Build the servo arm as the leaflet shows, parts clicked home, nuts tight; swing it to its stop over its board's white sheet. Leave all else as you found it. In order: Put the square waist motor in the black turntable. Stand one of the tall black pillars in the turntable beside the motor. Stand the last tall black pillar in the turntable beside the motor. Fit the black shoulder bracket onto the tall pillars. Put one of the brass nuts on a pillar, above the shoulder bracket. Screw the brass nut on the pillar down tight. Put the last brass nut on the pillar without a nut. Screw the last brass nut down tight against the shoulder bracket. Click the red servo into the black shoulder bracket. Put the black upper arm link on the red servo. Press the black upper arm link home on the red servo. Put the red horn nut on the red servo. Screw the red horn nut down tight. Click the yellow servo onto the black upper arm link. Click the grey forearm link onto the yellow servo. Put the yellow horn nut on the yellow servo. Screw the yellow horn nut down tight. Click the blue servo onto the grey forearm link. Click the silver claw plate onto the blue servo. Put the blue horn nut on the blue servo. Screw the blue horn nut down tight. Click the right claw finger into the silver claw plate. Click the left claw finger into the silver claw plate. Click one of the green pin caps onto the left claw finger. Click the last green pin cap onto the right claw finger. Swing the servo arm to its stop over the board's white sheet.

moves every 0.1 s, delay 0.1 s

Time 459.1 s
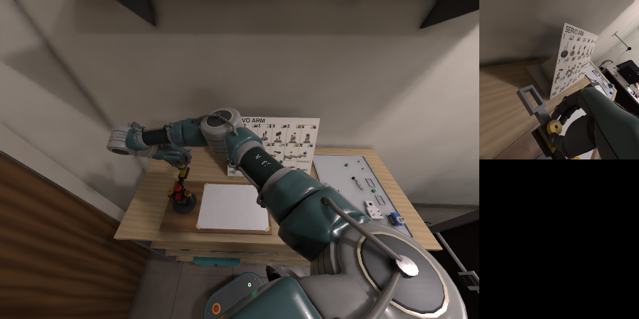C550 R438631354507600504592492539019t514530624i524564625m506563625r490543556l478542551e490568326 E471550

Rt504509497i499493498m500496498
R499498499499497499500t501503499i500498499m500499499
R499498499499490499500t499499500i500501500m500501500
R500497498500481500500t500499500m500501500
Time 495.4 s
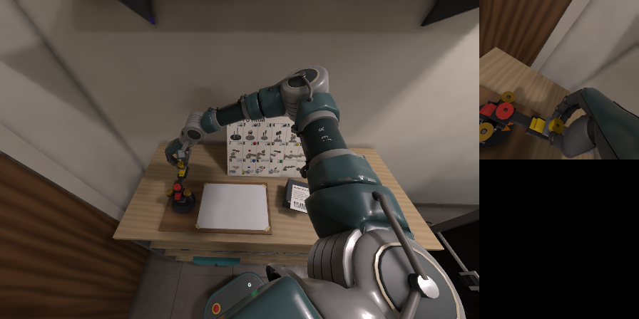C550 R438631355500600501402500520018t515532624i524564624m506565625r490541557l478541552e536550338 E471550

R500499499500501500500t502527489i498488496m500486494r500502499
Rt502528488i498487496m500485493
hold
Rt501521492i499490497m499489495
R500499499500499500500t500507498i499497499m499496499
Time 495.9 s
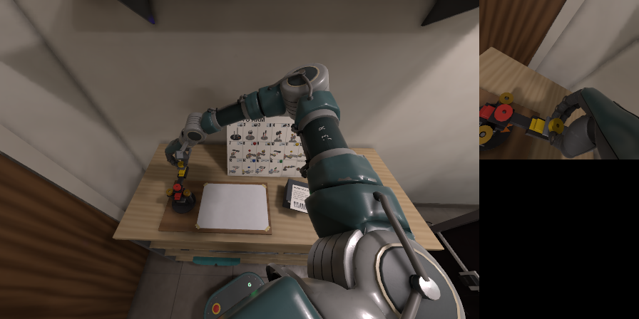C550 R438631355500600501403500522018t516532623i524564625m507565625r490543556l478542551e536549338 E471550

R500498499500497500500t500499500i499501500m499500500r500499500
R500497499500490500500t500499500i499502500m500501500
R500497499500483499500t500499500i500502500m500502500
R500498499500479499500t499498500i500502500m500503500
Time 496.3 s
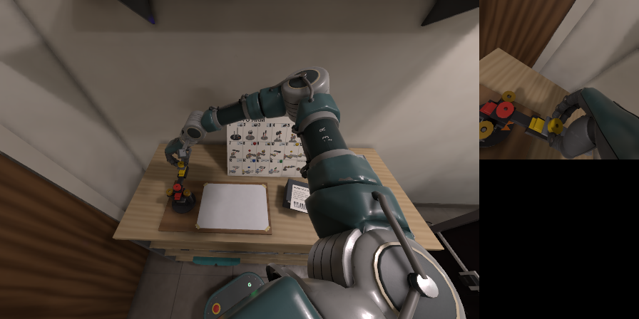C550 R438631355500600501400500508023t516529624i524567625m506566625r490542556l478542551e537553338 E471550

R499499498500477500500
R499501498499475500500i500501500m500501500
R499501497499472500500
R499501498500469500500e482518499
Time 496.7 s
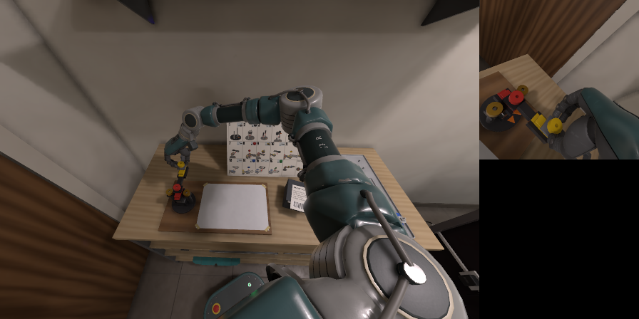C550 R438631355500600500403500476026t515528624i524568625m506569625r490542556l478542551e536561338 E471550

R499501498500469500500t500498500r500500501l500499501
R499500498500480500500r500499502
Rt500497500m500501500r500499506l501498505
Rr500499504l501499503
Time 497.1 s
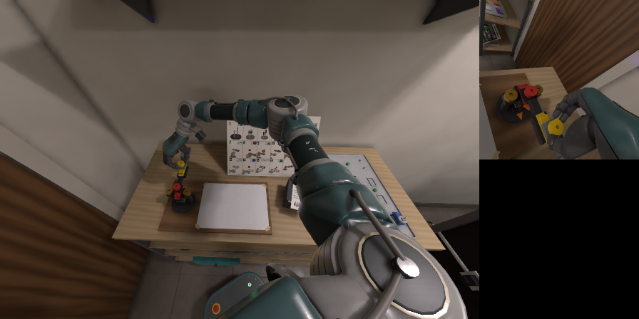C550 R438630354500600500417500444028t515526624i524568625m506569625r490541558l478541553e529566338 E471550

Rl501498504
Rt500502500i500499500m500497500r500499506l500499505
Rt500508500i500493500m500491500
Rt500511500i500490500m500488500
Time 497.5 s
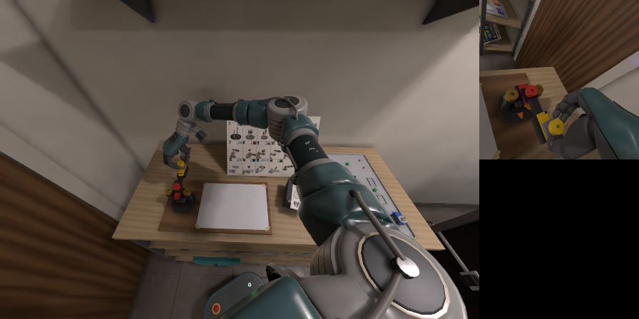C550 R438630354500600500417500444028t515526624i524568625m506568625r490540564l478539558e529566338 E471550

Rt500510500i500490500m500495500r500500501
Rt500505499i499500500m500497498
Rt502518493i498496497m500492495r500500497l501500498
Rt502523491i498493496m499489494
